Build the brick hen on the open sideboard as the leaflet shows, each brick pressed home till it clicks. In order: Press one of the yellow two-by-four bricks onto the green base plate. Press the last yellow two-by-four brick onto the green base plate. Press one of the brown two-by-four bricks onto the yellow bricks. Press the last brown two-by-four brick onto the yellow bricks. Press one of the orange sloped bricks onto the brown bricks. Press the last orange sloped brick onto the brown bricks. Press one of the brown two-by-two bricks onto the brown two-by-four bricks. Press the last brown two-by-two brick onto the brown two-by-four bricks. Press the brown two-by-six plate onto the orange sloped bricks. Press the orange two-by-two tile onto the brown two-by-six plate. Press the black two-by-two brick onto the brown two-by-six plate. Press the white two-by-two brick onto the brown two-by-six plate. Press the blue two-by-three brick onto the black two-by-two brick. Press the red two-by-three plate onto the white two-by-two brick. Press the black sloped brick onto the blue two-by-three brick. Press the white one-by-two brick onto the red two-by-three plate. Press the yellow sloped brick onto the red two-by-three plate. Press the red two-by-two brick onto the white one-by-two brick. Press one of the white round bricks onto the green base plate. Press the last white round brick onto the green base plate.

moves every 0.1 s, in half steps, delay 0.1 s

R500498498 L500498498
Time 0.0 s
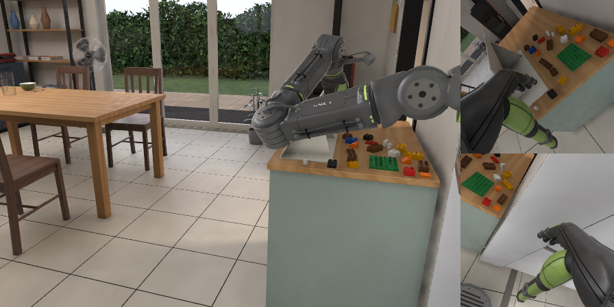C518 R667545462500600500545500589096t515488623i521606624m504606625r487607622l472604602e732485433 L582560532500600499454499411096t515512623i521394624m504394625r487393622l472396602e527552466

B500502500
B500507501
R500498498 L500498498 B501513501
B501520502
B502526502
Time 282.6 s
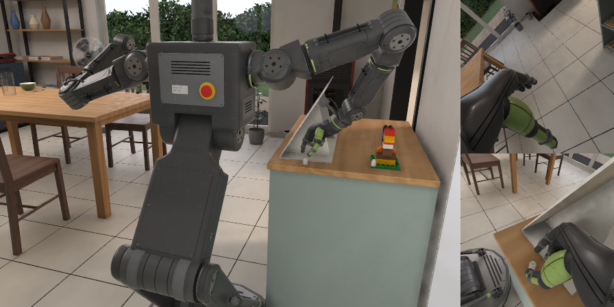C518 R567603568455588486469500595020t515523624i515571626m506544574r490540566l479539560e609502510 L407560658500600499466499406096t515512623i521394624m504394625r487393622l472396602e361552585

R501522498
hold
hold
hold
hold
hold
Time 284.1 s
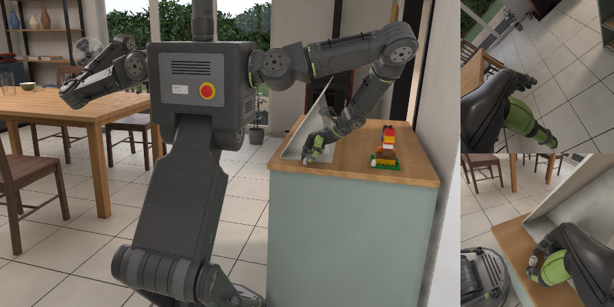C518 R567608568455588486469499595012t515527624i515565626m507544574r490540566l479539560e610508509 L407560658500600499466499406096t515512623i521394624m504394625r487393622l472396602e361552585

Rt500504500i501493500
Rt500504500i501493500
Rt500504500i501493500
Rt500506498i501492497r500500499l500500499
Rt501514495i502485493m500500497r500500497l501500498
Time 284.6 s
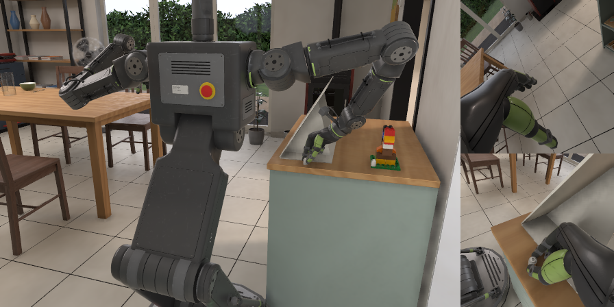C518 R567608568455588486469499595005t515531625i516558627m506544574r490540566l479539560e610508509 L407560658500600499466499406096t515512623i521394624m504394625r487393622l472396602e361552585

Rt502521492i503480490l501500497
Ri503482492m500500497r500500497l501501497
Ri503481492m500500497r500500497
R500498500m500500497r500500497l501501497
Rm500500497r500500497
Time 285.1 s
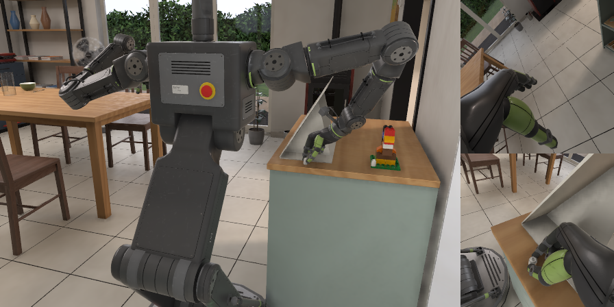C518 R567608568455588486469499595003t515532624i516556625m507544570r490540562l479540556e610508509 L407560658500600499466499406096t515512623i521394624m504394625r487393622l472396602e361552585

R501494498
R505472494503498497500i504480492m500500497r500501497l500500498
R510446485507492495500
R519428469515484492500
R527422455519478490500m500500497r499501498l500501499
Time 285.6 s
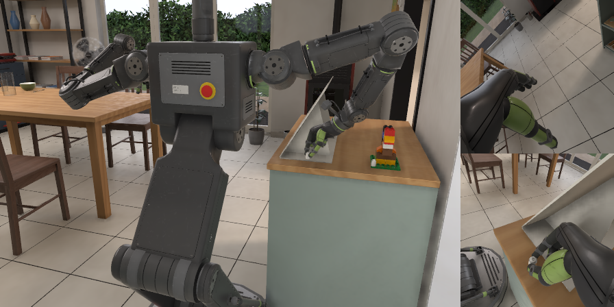C518 R569600566458590488465497594003t515532624i516557626m507544566r491541558l479540553e608501507 L408560658500600499466499406096t515512623i521394624m504394625r487393622l472396602e361552585

R532428446519472490500
R531444445516470493500
R520488454514468496500m500501499r500501499l500501499
R507532467513464498500
R507556488510464498500
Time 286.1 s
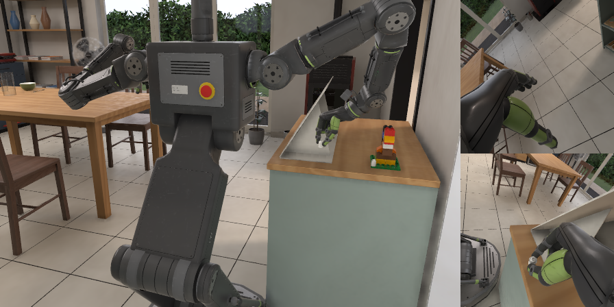C518 R576589553468594494441485579004t515532624i516557626m507545563r490542556l478541551e599488495 L407560657500600499466499406096t515512623i521394624m504394625r487393622l472396602e361552585

R516558506508464499500
R527546520504464501500
R536528528504464501500
R540514531503462500500
R539506528503462500500
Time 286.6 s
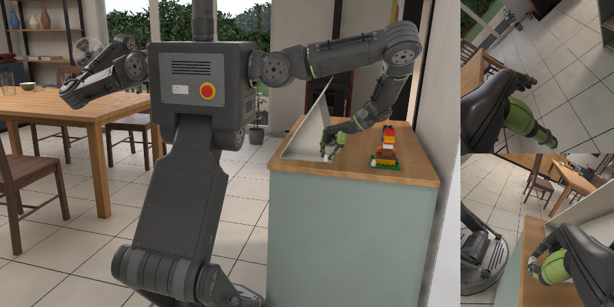C518 R583601557470595489418480554004t515532624i516557626m507545563r490542556l478542551e608507499 L408560658500600499466499406096t515512623i521394624m504394625r487393622l472396602e361552585

R538500524502468501500e499660473
R537498518498474499500
R536498520498474496500
R535496524498468496500
R535494530497462497500
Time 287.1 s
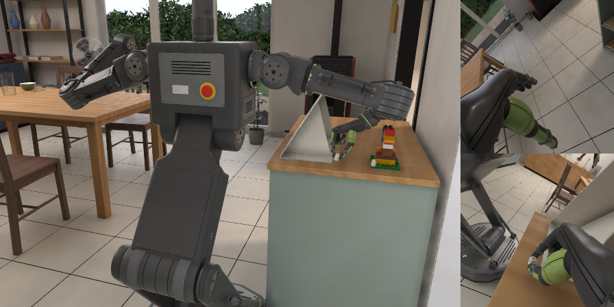C518 R594602562475595481406481529004t515532624i516557626m507545563r490542556l478542551e608545498 L408560657500600499466499406096t515512623i521394624m504394625r487393622l472396602e361553585

R535494530497462497500
R534494528497464497500e502518578
R532494524497466497500e510488572
R530494520497468495500e515464563
R529494519497468495500e515452560
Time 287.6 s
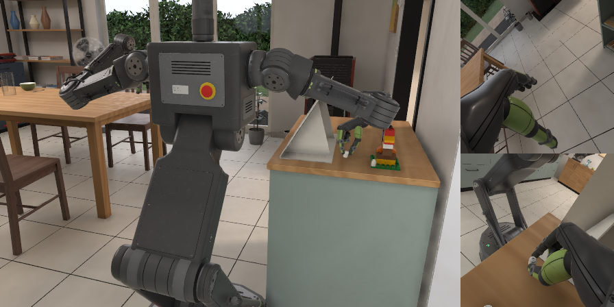C518 R603602569484594471402483497004t515532624i516557626m507545563r490542556l478542551e607555518 L408560658500600499466499406096t515512623i521394624m504394625r487393622l472396602e361553585

R530494517497470495500e512448557
R529496519497470495500e506448558
R530498520498468493500e503450565
R533498520496466492500e496454564
R534496518495464490500e491462566
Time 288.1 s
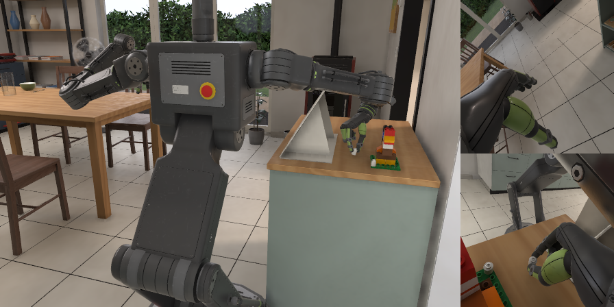C518 R612601575499594466406487468004t515532624i516557626m507545563r490542556l478542551e610542535 L408560658500600499466499406096t515512623i521394624m504394625r487393622l472396602e361552585

R533496517495464490500e488470561
R531496519498464490500e486476548
R531496519498466490500e485486545
R531498519496466489500e484488541
R531498519498464487500e486486535
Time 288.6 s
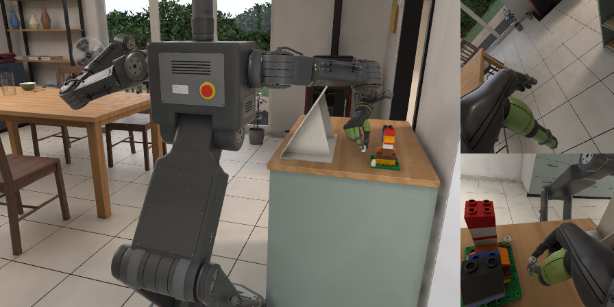C518 R622600580519592465421493440004t515532624i516557626m507545563r490542556l478542551e607534550 L408561658500600499466499406096t515512623i521394624m504394625r487393622l472396602e361553585

R533498520499464489500e485484530
R531502516499466489500
R525510513499466489500
R518510510501474493500
R507504504501488496500
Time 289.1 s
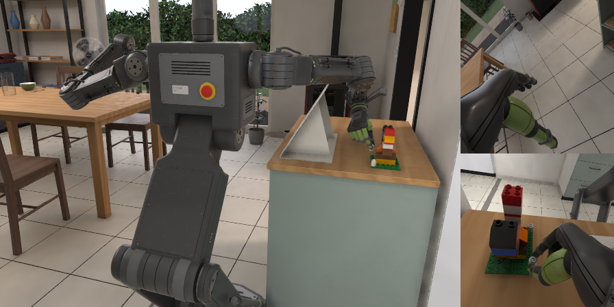C518 R631601586538589473444499417004t515532624i516557626m507545563r490542556l478542551e603531557 L407560658500600499466499406096t515512623i521394624m504394625r487393622l472396602e361553585

R501500498
hold
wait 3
R500498497
R500498494
hold
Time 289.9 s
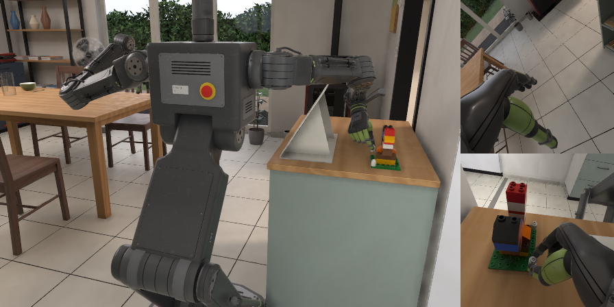C518 R631602586540588475446500416004t515532624i516557626m507545563r490542556l478542551e603531557 L407560658500600499466499406096t515512623i521394624m504394625r487393622l472396602e361553585

hold
hold
R503506500
R503512500
R500514500
R500510500t503519494r500501500
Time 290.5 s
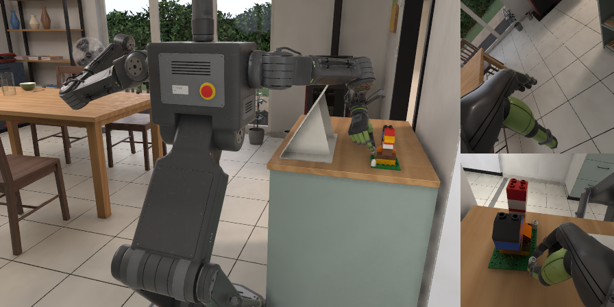C518 R632604586540588474446500416004t515532624i516557626m507545563r490542556l478542551e603532557 L407560658500600499466499406096t515512623i521394624m504394625r487393622l472396602e361553585

hold
R500500497
hold
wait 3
R500500497
R500504497
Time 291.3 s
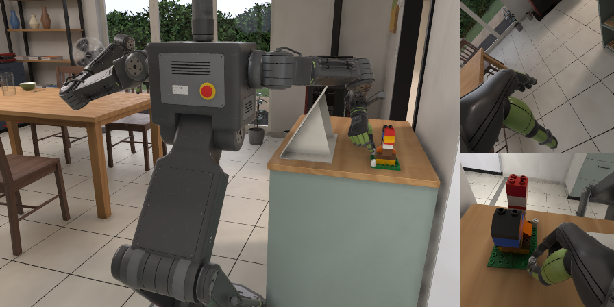C518 R632605586540588475446500416004t515532624i516556626m507545563r490543556l478542551e603533558 L407560658500600499466499406096t515512623i521394624m504394625r487393622l472396602e361553585

R498508499
R498510499
R500498497
hold
hold
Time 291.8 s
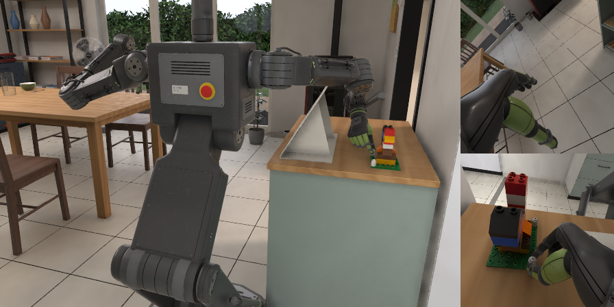C518 R631606586540588475446500416004t517532624i516556626m507545563r490543556l478542551e603534558 L407561658500600499466499406096t515512623i521394624m504394625r487393622l472396602e361553585

R501500498
hold
hold
hold
R500500500
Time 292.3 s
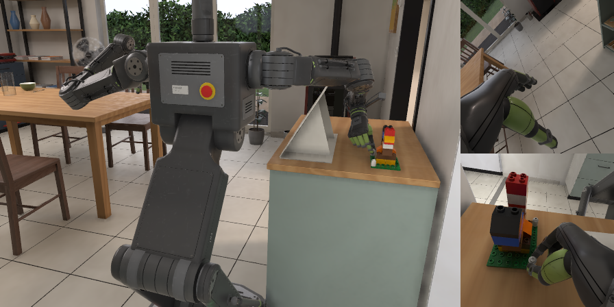C518 R632606586540588475446500416004t517532624i516556626m507545563r490543556l478542551e603534558 L407560658500600499466499406096t515512623i521394624m504394625r487393622l472396602e361553585

R500502500
R500504497
Rt500520493
R501502498
R501504498
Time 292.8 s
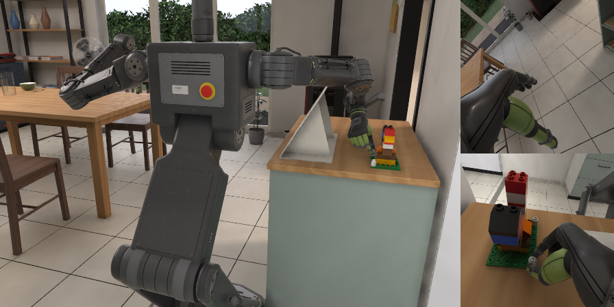C518 R631606586540588475446500416004t516532624i516556626m507545563r490543556l478542551e602534558 L407560658500600499466499406096t515512623i521394624m504394625r487393622l472396602e361553585

hold
hold
R500502497
R500504497
hold
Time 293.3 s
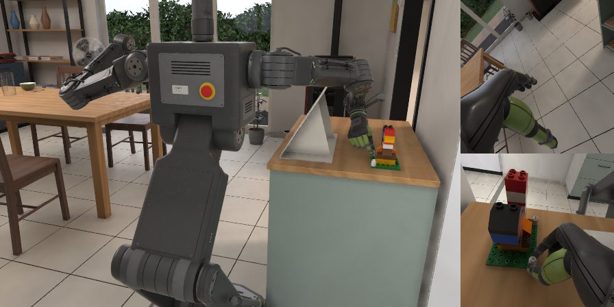C518 R631607586540588475446500416004t516532624i516556626m507545563r490543556l478542551e602534559 L407560658500600499466499406096t515512623i521394624m504394625r487393622l472396602e361553585

hold
R500504497
R500502497
R501500498
R498500499
R501500498
R503498497
R501500498
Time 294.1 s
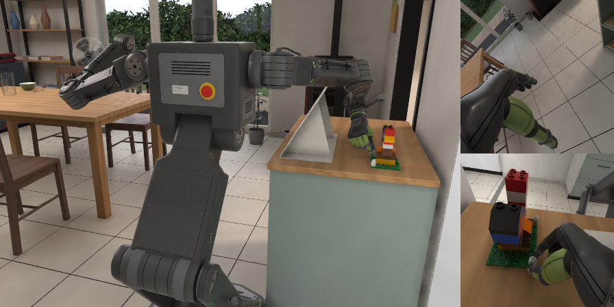C518 R632607586540588475446500416004t516532624i516557626m507545563r490543556l478542551e602534559 L407560658500600499466499406096t515512623i521394624m504394625r487393622l472396602e361553585

R501502498
hold
R501504498
hold
R503504497
hold
R501500496
R500502494
